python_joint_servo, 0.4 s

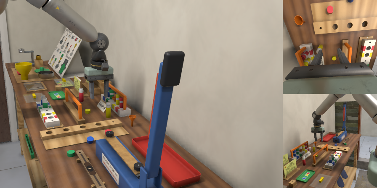R joints 22 40 12 90 -10 51 -96, 595 -134 117, -1 0 -100, -100 0 1, 50. Torso joints 482. Base. Camera 191 -1245 537, 45 83 -33, 88 -47 5
arm.servo_j([0.379, 0.702, 0.206, 1.573, -0.174, 0.892, -1.684])
arm.gripper.move(0.050)
torso.move(0.482)
base.move(0.000, 0.000, 0.000)

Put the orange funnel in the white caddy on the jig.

arm.servo_j([0.422, 0.923, 0.200, 1.167, -0.185, 1.069, -1.784])
